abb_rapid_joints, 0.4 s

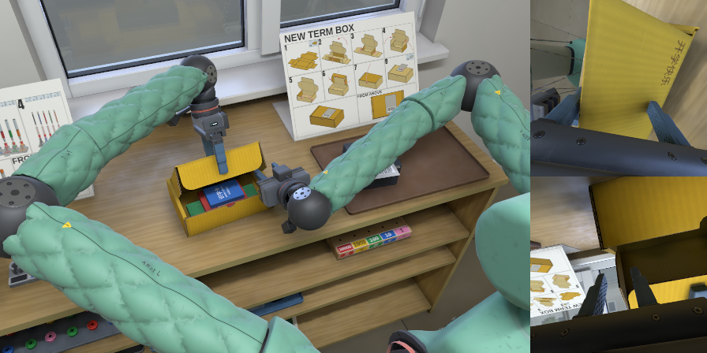R joints 95 14 -101 125 21 -101 105, 665 155 112, 94 9 -34, -10 100 -2, 36. L joints 114 47 -113 100 125 -98 -37, 713 264 132, -44 -3 -90, 90 7 -44, 90. Torso joints 449. Base. Camera -72 435 901, 65 -24 -72, -34 -94 1
T_ROB_R: MoveAbsJ [95.3,13.9,-100.7,125.2,21.0,-101.0,104.6], vmax, fine, tool0;
T_ROB_R: g_MoveTo 36.0;
T_ROB_L: MoveAbsJ [114.0,46.9,-113.4,99.7,125.0,-98.0,-37.2], vmax, fine, tool0;
T_ROB_L: g_MoveTo 90.1;
Set_torso [449.0];
Set_base [0.0,0.0,0.0];

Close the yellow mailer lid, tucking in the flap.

T_ROB_R: MoveAbsJ [99.1,21.6,-92.5,130.3,46.3,-96.1,90.8], vmax, fine, tool0;
T_ROB_L: MoveAbsJ [114.2,47.6,-113.5,101.2,123.3,-96.2,-36.5], vmax, fine, tool0;
T_ROB_L: g_MoveTo 89.6;
